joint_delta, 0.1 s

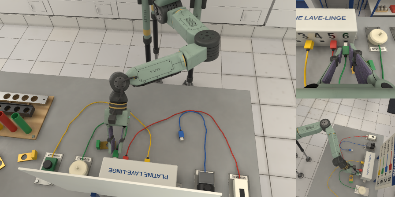R joints -38 101 91 98 121 69 -71, 914 -95 62, 71 3 -71, 4 -100 0, 19. Torso joints 618. Camera 1277 138 928, -56 -15 -81, -18 98 -5

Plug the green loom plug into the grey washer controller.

R504499499486492495515481
